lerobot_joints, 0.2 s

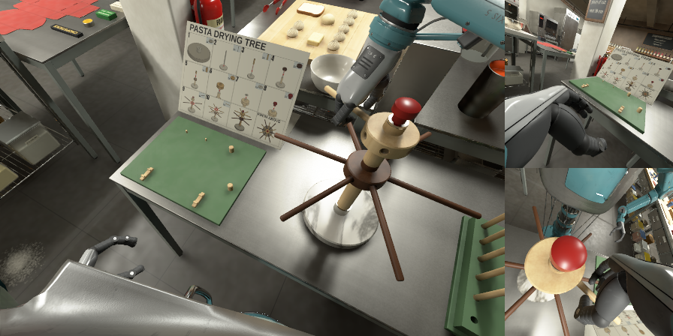R joints 95 15 -84 67 -77 92 96, 517 -78 308, 30 -21 -93, -67 65 -37, 14, tips 18 26 107, 18 67 108, 7 44 72. L joints -43 69 -42 113 89 60 30, 202 324 61, 60 -62 -50, -71 -70 1, 54, tips 15 -12 124, 21 -81 125, 4 -81 125. Torso joints 387. Base. Camera 113 19 634, 56 16 -81, 27 -96 0
{"right_j1.pos": 95.3, "right_j2.pos": 15.2, "right_j3.pos": -83.5, "right_j4.pos": 66.9, "right_j5.pos": -76.5, "right_j6.pos": 92.2, "right_j7.pos": 95.5, "right_grip.pos": 15, "right_thumb_x.pos": 17.5, "right_thumb_y.pos": 26.5, "right_thumb_z.pos": 106.8, "right_index_x.pos": 17.6, "right_index_y.pos": 67.3, "right_index_z.pos": 107.8, "right_middle_x.pos": 6.6, "right_middle_y.pos": 43.8, "right_middle_z.pos": 71.6, "left_j1.pos": -42.8, "left_j2.pos": 69.4, "left_j3.pos": -41.8, "left_j4.pos": 112.9, "left_j5.pos": 89.3, "left_j6.pos": 59.9, "left_j7.pos": 30.2, "left_grip.pos": 56, "left_thumb_x.pos": 15.4, "left_thumb_y.pos": -12.2, "left_thumb_z.pos": 124.1, "left_index_x.pos": 21.1, "left_index_y.pos": -81.0, "left_index_z.pos": 125.3, "left_middle_x.pos": 4.3, "left_middle_y.pos": -81.1, "left_middle_z.pos": 124.9, "t1.pos": 387.5, "forward.pos": 0.0, "left.pos": 0.0, "turn_left.pos": 0.0}

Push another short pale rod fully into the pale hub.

{"right_j1.pos": 97.1, "right_j2.pos": 13.8, "right_j3.pos": -82.5, "right_j4.pos": 66.8, "right_j5.pos": -74.6, "right_j6.pos": 94.2, "right_j7.pos": 97.8, "right_grip.pos": 14, "right_thumb_x.pos": 17.5, "right_thumb_y.pos": 26.7, "right_thumb_z.pos": 106.7, "right_index_x.pos": 17.9, "right_index_y.pos": 67.7, "right_index_z.pos": 107.7, "right_middle_x.pos": 6.6, "right_middle_y.pos": 43.9, "right_middle_z.pos": 73.0, "left_j1.pos": -42.8, "left_j2.pos": 69.4, "left_j3.pos": -41.8, "left_j4.pos": 112.8, "left_j5.pos": 89.3, "left_j6.pos": 59.9, "left_j7.pos": 30.3, "left_grip.pos": 56, "left_thumb_x.pos": 15.8, "left_thumb_y.pos": -12.5, "left_thumb_z.pos": 124.1, "left_index_x.pos": 21.0, "left_index_y.pos": -81.0, "left_index_z.pos": 125.3, "left_middle_x.pos": 4.4, "left_middle_y.pos": -81.5, "left_middle_z.pos": 124.9, "t1.pos": 387.5, "forward.pos": 0.0, "left.pos": 0.0, "turn_left.pos": 0.0}
